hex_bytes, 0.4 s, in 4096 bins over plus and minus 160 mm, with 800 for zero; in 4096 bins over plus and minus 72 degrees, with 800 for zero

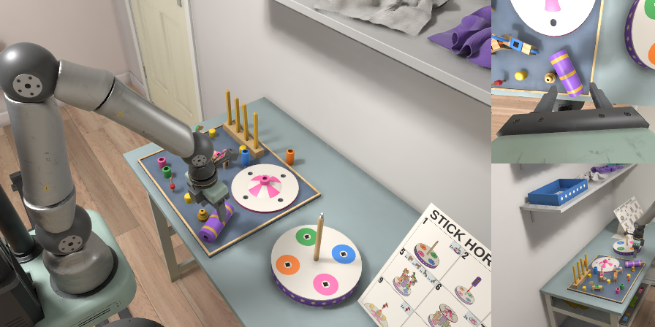R -111 819 743, 8 99 10, 68 2 -73, 64. Camera 1708, -2 67 75, 100 3 0

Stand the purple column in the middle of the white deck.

7A17AF90483087360F6BF
